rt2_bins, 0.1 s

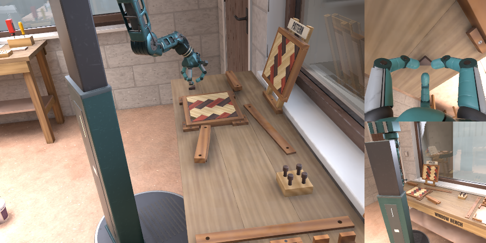R 427 174 834, 0 0 -100, -97 23 0, 28, tips 0 -22 137, 20 11 136, -19 11 136. Base. Camera -354 -1180 1479, 40 78 -48, 86 -50 -10

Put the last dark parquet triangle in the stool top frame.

0 128 128 123 128 128 128 207 128 128 128 128 128 128 128 128 128 128 128 128
